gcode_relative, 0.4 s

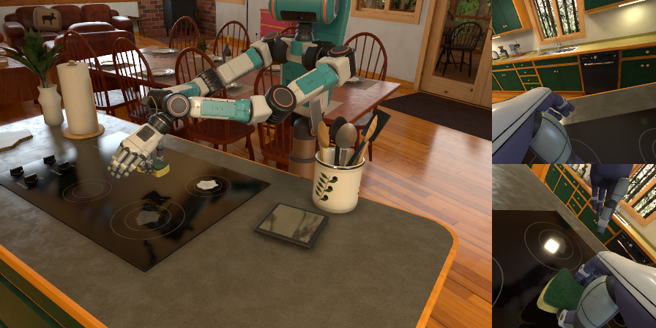R 707 62 72, 0 3 -100, 81 58 2, 37, tips 17 20 123, 20 73 123, 4 71 123, -13 69 120, -28 69 108. L 832 175 157, 33 -35 -87, -84 -54 -10, 86, tips 15 3 122, 21 -98 121, 4 -98 123, -12 -99 119, -28 -97 101. Camera 1111 1202 650, -50 -75 -44, -83 55 1

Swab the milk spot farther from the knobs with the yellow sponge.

T1 G91 G1 X-2.4 Y-1.9 Z-0.1 A0.0 B0.0 C0.0 S25.4
T1 M100 (thumb) 0.0 -2.0 0.8
T1 M100 (index) 0.0 1.0 0.4
T1 M100 (little) 0.9 -1.0 0.0
T2 G91 G1 X-0.7 Y-1.0 Z0.4 A0.0 B0.0 C0.0 S85.8
